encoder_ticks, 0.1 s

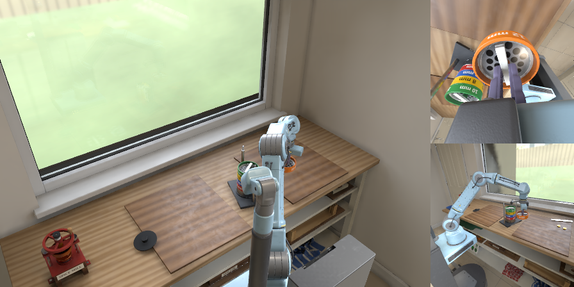R joints 36 37 -21 77 -9 81 -21, 451 -432 178, 0 0 -100, -87 -50 0, 10. Torso joints 464. Base. Camera -527 651 1241, 68 -47 -56, -58 -82 -1
2453,2473,1808,2922,1942,2970,1813,10,464,0,0,2048

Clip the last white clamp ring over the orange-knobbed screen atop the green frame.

2399,2438,1804,2934,1921,2999,1853,0,464,0,0,2048
